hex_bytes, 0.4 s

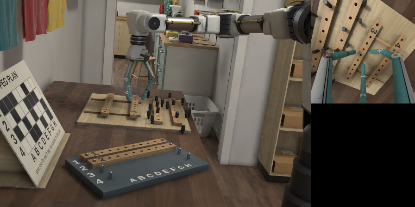R -50 383 1436, 1 100 -1, -100 1 1, 54, tips 0 -33 200, 29 16 199, -29 17 200. Base. Camera 453, 2 27 96, 100 -9 0

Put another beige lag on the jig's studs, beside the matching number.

7D48089128018057CDB0D800800800800800800800800800800800800
